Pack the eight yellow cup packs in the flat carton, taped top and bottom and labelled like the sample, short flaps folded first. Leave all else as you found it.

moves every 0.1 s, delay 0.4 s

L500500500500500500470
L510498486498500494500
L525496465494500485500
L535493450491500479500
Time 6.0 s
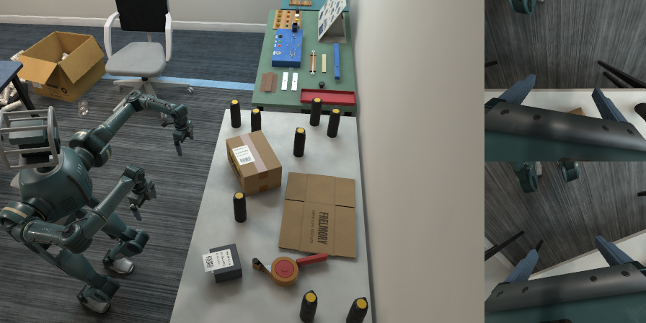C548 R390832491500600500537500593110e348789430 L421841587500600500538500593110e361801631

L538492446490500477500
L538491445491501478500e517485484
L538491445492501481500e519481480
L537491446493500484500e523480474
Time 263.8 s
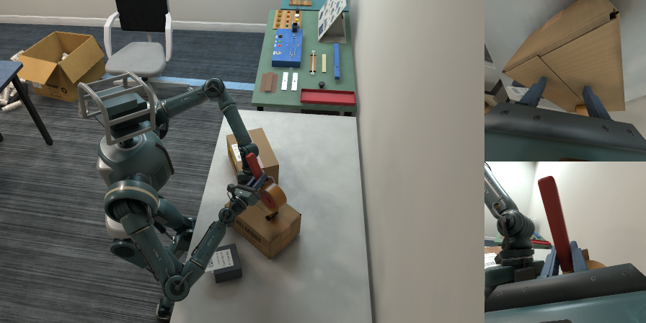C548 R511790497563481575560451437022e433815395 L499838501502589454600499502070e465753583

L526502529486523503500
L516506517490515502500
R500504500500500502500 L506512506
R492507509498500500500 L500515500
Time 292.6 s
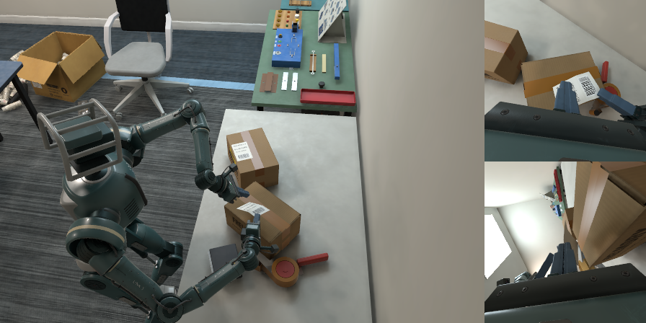C548 R504820469518521596500598479000e430813377 L494812489567571522530501405000e444754548

R500512500500501500500
R500523501 L500503500
R499529501 L500519500
R500525501 L500535500e505515496
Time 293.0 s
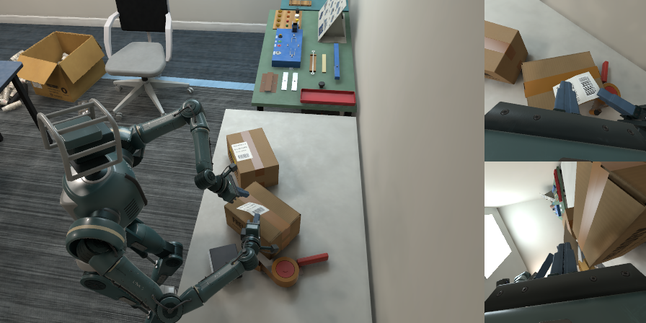C548 R504820469518521596500598479000e430813377 L494812489567571522530501405000e444754548

R500523501 L500544501e506520494
R500516501 L501543500500501500500e506523494
R500509500 L500538500e505522495
L500530500e503516496
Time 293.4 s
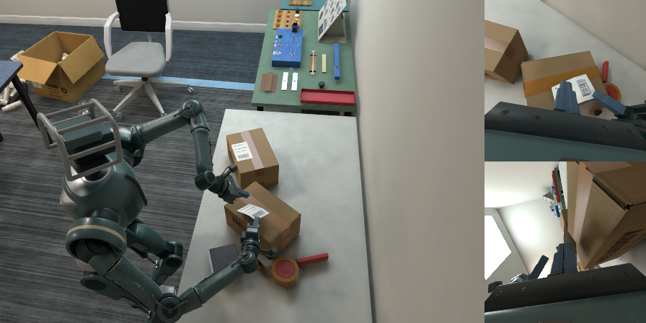C548 R504825470519521596500598479000e429816379 L494812489567571522530501405000e444755548

L500523501
L500517500
L500509500
hold
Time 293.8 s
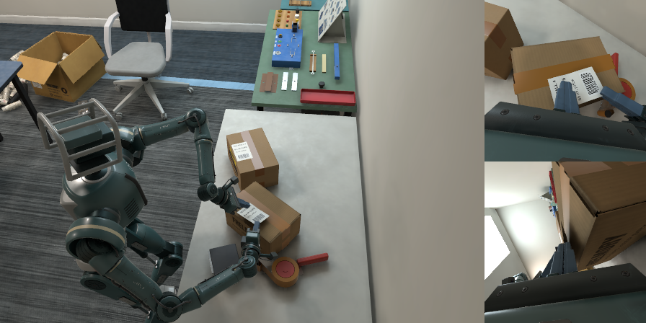C548 R504834470519521596500598479000e427819381 L494831489567571522529501404000e447764546

hold
hold
hold
hold
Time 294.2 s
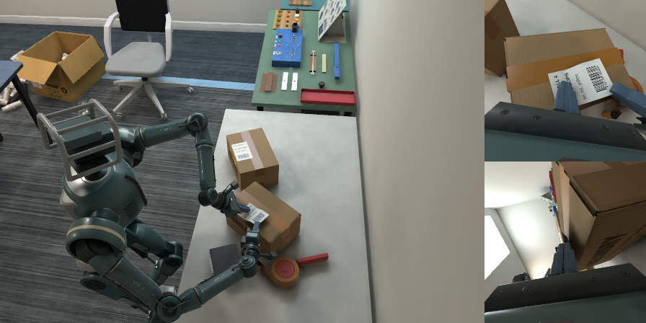C548 R504834470519521596500598479000e428819381 L494838489568570522529501404000e447767545

R501501499
hold
R501500499
hold
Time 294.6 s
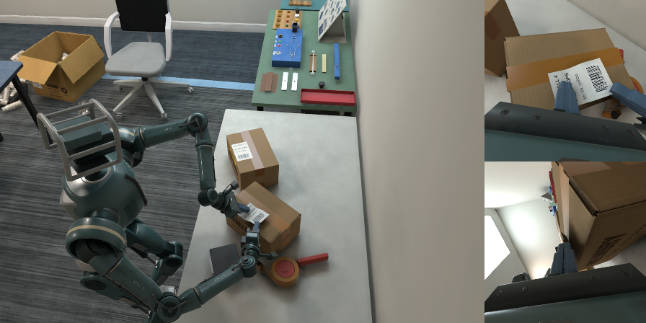C548 R504834470519521596500598479000e428819381 L494838489568570522529501404000e447768545

hold
hold
R501500499500500500513
hold
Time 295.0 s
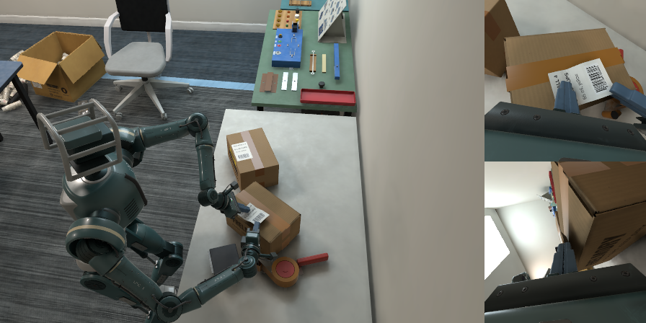C548 R504834470519521596500598479000e428819381 L494838489568570522529501404000e447768545

hold
R500501499
hold
hold
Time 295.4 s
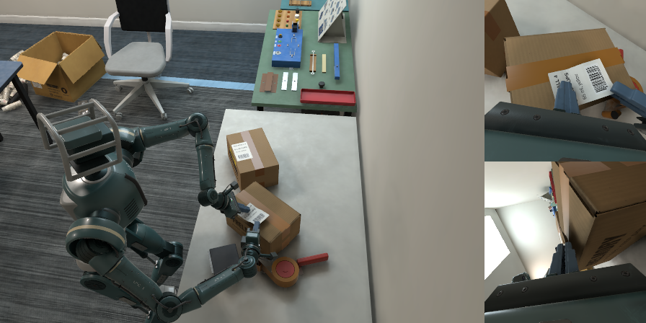C548 R504834470519521596500598479008e428819381 L494838489568570522529501404000e447768545

R499499495
R497497485
R496490478
R496480478
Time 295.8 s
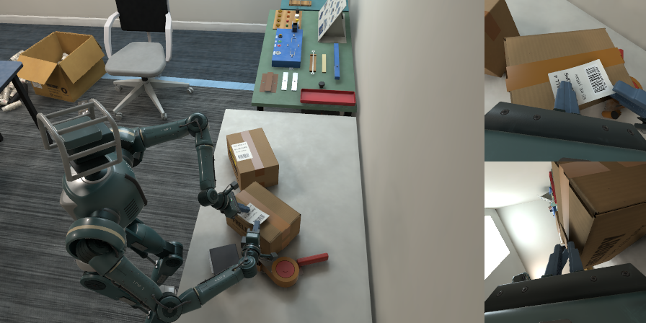C548 R504834469519521596500598479013e428819381 L494838489568570522529501404000e447768545

R497467480 L502501497
R497455483 L507493492
R497449480500500500537 L513491486
R494451474 L517494483
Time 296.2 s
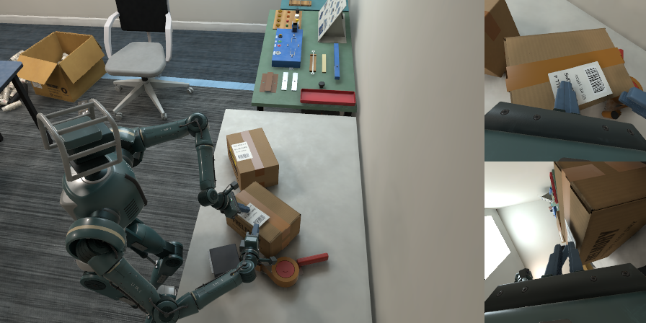C548 R503831463519521596500598479013e426818377 L494838489568570522529501404000e447768545

R493455466 L514503484
R492460460 L508510492
R493470467 L502511498
R496486483
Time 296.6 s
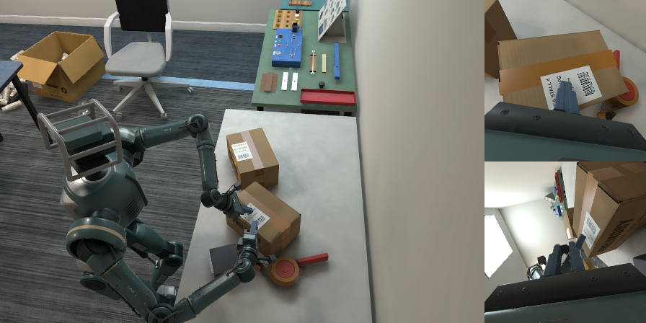C548 R501813455519521596500598478021e425811368 L498836485567571522529501404000e448767542

L502501497
L507493492
L513490485
L517494482
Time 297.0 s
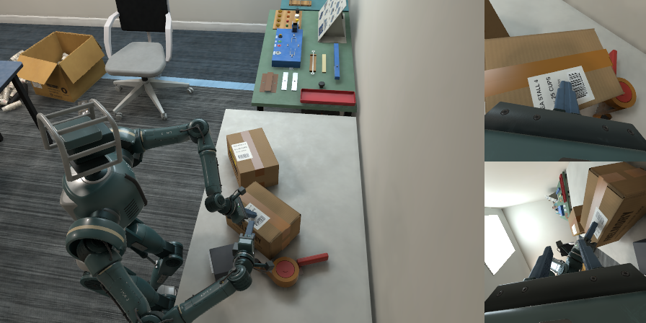C548 R498798441519521596500598479050e421803359 L501838482568570522529501404000e449769538

L514504484
L508511492
L502511498
hold
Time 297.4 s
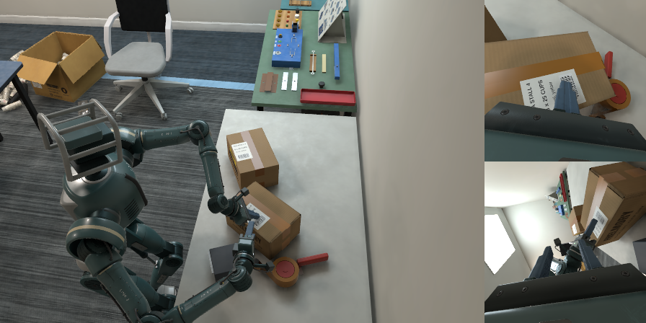C548 R499798441519521596500598479050e421803358 L505835478567571522529501404000e449769535

hold
hold
hold
L499486500500500500540e499486502
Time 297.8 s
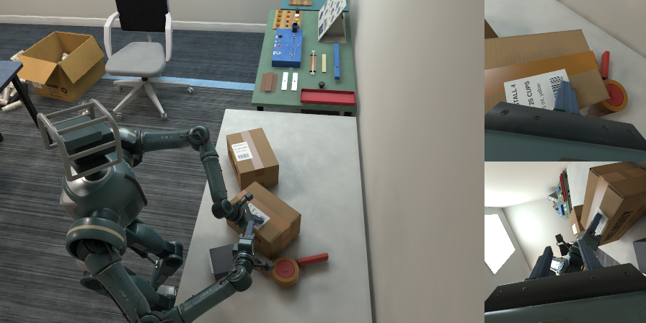C548 R498798441519521596500598479050e421803358 L508838475568570522529501404000e449772530

L496467499500500500540e498477506
L488456497500500500540e497472507
L477460494500500501538
L472463492
L471464491
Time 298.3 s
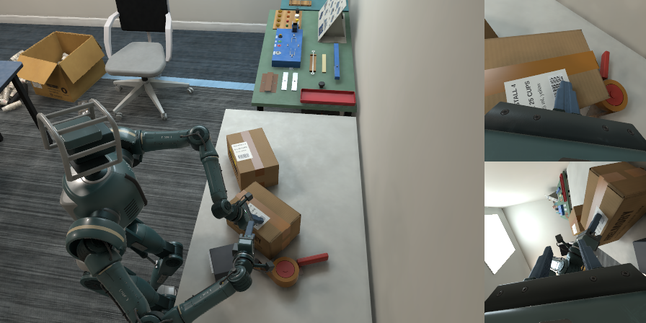C548 R499798441519521596500598479050e421803358 L507837475567571522529501404003e449770530

L471464491
L473467492500500500500
L482479495
hold
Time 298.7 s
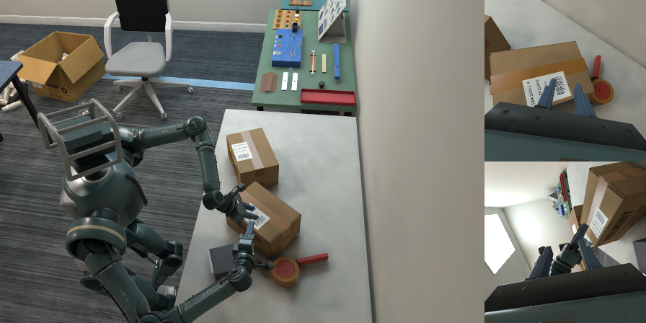C548 R499798441519521596500598479050e421802358 L500819473567571521529501404039e448760532

hold
hold
hold
hold
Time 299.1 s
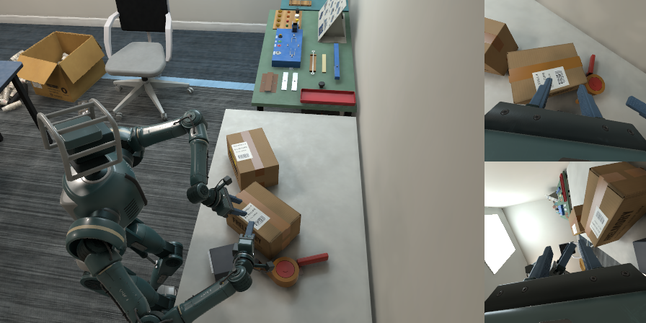C548 R498798441519521596500598479050e421802358 L489807470568570521529501404050e446752531

hold
hold
hold
hold
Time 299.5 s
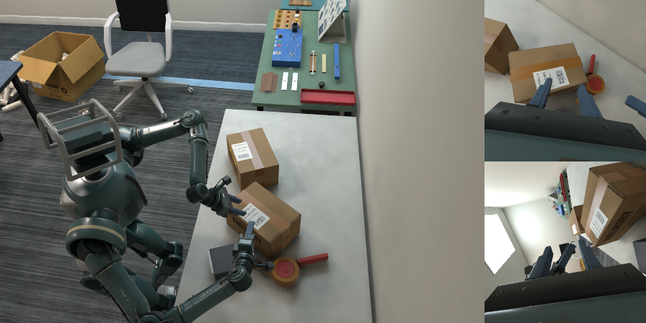C548 R499798441519521596500598479050e421802358 L489807470567571522529501404050e446752531

hold
hold
hold
hold
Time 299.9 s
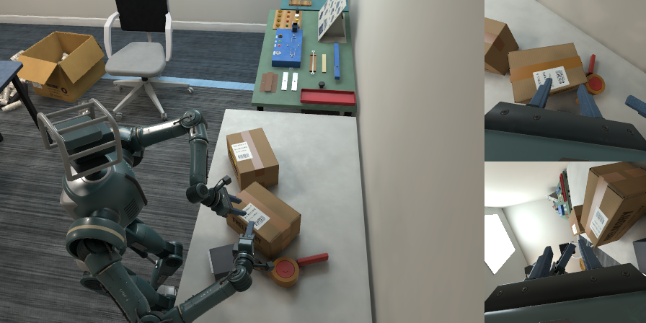C548 R499798441519521596500598479050e421802358 L489807470567571522529501404050e446752531

hold
hold
hold
hold
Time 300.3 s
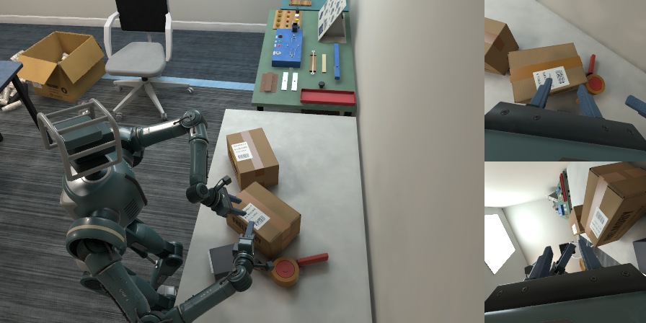C548 R499798441519521596500598479050e421802358 L489807470567571522529501404050e446752531

done
